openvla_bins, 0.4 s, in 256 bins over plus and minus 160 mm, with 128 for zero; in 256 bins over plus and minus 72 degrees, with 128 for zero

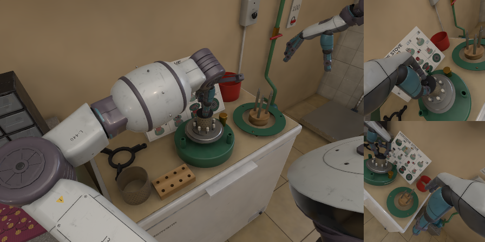R 461 -219 811, 6 75 66, -75 -40 53, 119, tips 21 -14 152, 30 130 154, 6 130 155. L 82 -49 817, 5 75 66, 10 65 -75, 13, tips 22 -34 153, 23 -81 155, 9 -54 84. Camera 720, -5 -75 -66

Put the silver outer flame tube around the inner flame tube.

128 128 128 128 128 128 255 128 128 128 128 128 128 128 128 128 124 120 118 128 128 128 27 128 128 128 128 128 128 128 128 130
